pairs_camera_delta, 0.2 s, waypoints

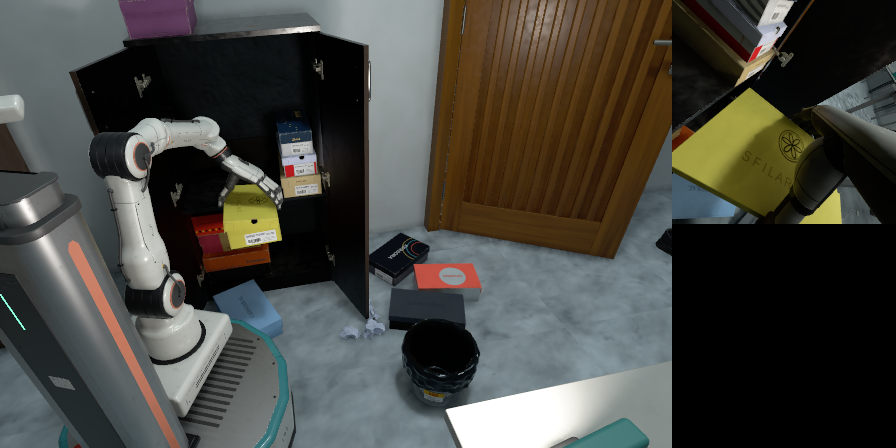R -305 -66 1429, -6 90 42, 97 -4 22, 136, tips 21 -27 167, 30 165 165, 6 165 169, -18 164 164, -40 157 138. Base. Camera 1315, -5 -83 -56

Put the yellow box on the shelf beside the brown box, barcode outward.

position x=-16 y=+2 z=+6 rotation rx=-0.4 ry=+5.1 rz=+1.4 thumb thumb_x=-2 thumb_y=+25 thumb_z=+7 index index_x=+0 index_y=-7 index_z=+3 middle middle_x=+0 middle_y=-13 middle_z=+3 ring ring_x=+0 ring_y=-8 ring_z=+3 little little_x=+0 little_y=+0 little_z=+0 | base forward=+0 left=+0 turn_left=+0.0
